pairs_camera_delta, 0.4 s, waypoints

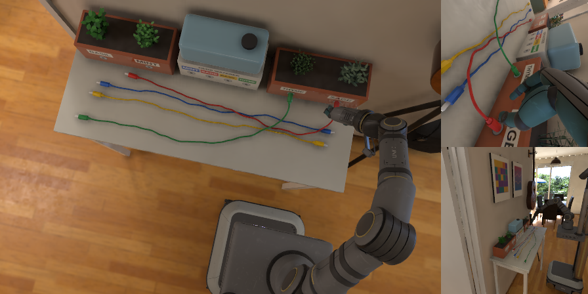R 347 -102 1072, 11 -22 97, -94 -35 3, 15, tips 13 21 104, 13 59 105, 5 37 58. Base. Camera 1138, 2 -14 -99

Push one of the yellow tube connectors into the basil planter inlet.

position x=-39 y=+12 z=-7 rotation rx=-10.2 ry=-2.9 rz=+15.7 grip=+1 thumb thumb_x=+0 thumb_y=+0 thumb_z=+0 index index_x=+0 index_y=+0 index_z=+0 middle middle_x=+0 middle_y=-1 middle_z=+4 | base forward=+0 left=+0 turn_left=+0.0
